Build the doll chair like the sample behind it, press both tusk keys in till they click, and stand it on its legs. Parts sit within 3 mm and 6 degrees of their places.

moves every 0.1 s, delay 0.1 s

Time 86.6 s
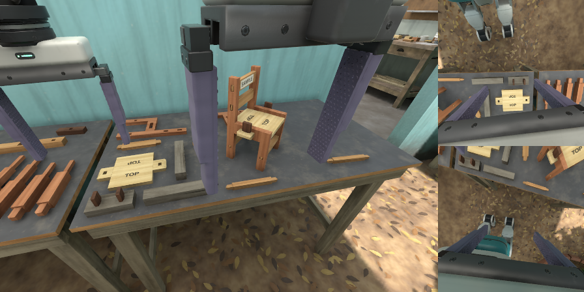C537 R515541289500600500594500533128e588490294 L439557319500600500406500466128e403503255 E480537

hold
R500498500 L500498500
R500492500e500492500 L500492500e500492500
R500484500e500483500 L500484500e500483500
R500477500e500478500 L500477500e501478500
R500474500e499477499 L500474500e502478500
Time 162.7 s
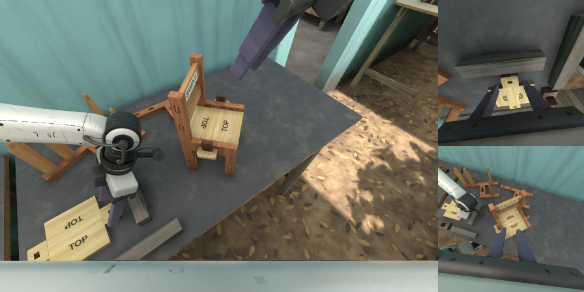C554 R511548321467589532572501570028e604495276 L426631286458585469559500419068e390542286 E500554

L499507499
L500502500500500500500
L500500500
L500500500500500500460
L500500500500500500460
L500500500500500500460
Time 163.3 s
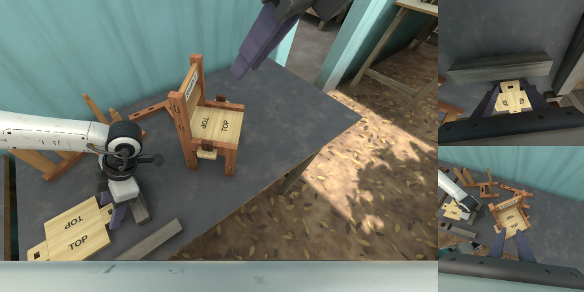C554 R511548321467589532572501570028e604495276 L425635285458585469560500420068e390544285 E500554

hold
L500500500500500500460
L500499500500500500490
L500499500500500500490
L500500500500500500490
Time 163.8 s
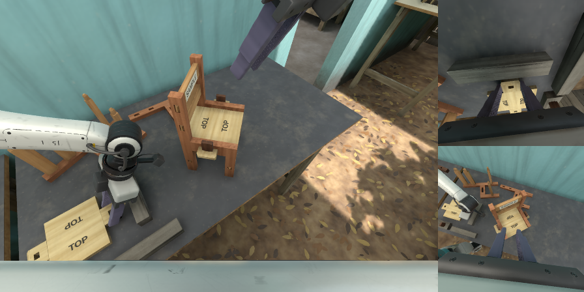C554 R511548321467589532572501570028e604495276 L426635285458585469559500420049e390544285 E500554

hold
hold
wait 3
L500488500
L501476502501500499500
L501467510503499496500
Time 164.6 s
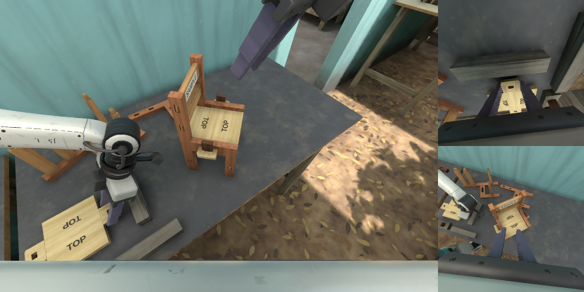C554 R511548321467589532572501570028e604495276 L426631286458586470559500420049e389543285 E500554

L502461520506498492500
L502457531511497488500
L501456539515497485500
L499457541517497483500
L497458541518496482500
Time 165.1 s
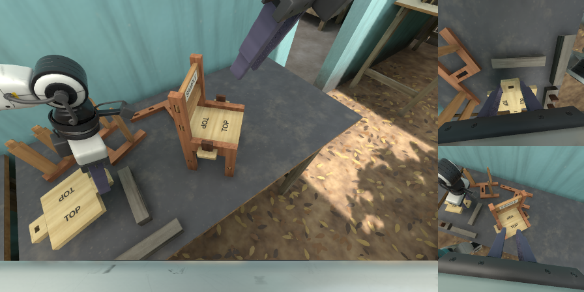C554 R511548321467589532572501570028e604495276 L426609301480597487563503423049e378533273 E500554

L494461539518496481500
L491464537518496481500
L489467533519496482500
L487470530519496482500
L485474526519495481500
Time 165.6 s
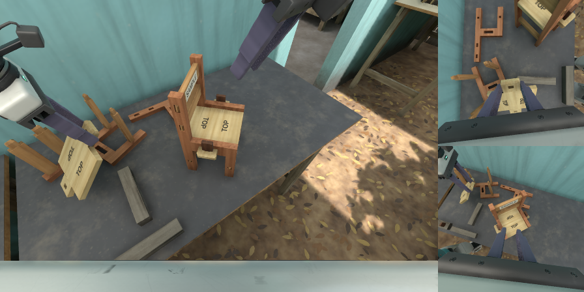C554 R511548321467589532572501570028e604495276 L422588322517596523570505429049e367533249 E500554

L481478524519494481500
L477483522519494482500
L474488520519493483500e500514460
Re499503500 L472494517518491484500e502516463
L474500513516491486500
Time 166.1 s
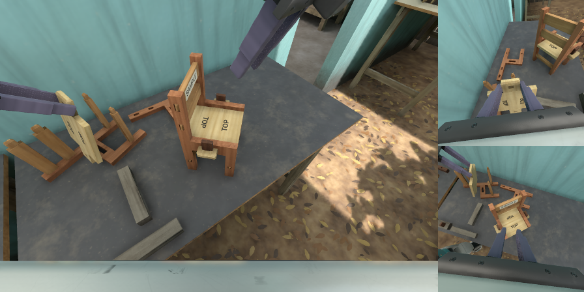C554 R511547321467589532572501570028e604495276 L410578334542570558580502440049e363539224 E500554

L479503509512492490500
L486506505507494494500
L494503503504497497500
L498501501
hold
